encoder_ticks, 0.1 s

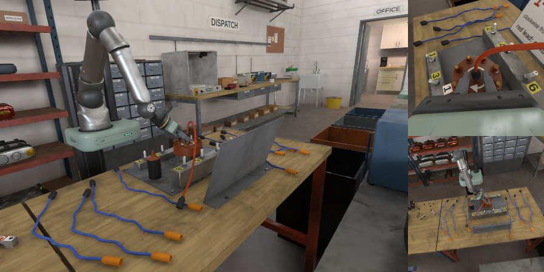R joints 5 35 16 129 100 33 -161, 475 216 127, 24 69 -69, 95 -31 2, 31. Torso joints 589. Base. Camera 1250 -479 444, -66 69 -29, 73 68 -5
2101,2449,2228,3513,3187,2419,217,31,589,0,0,2048

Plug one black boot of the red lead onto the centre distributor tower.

2101,2449,2228,3512,3186,2418,218,36,590,0,0,2048
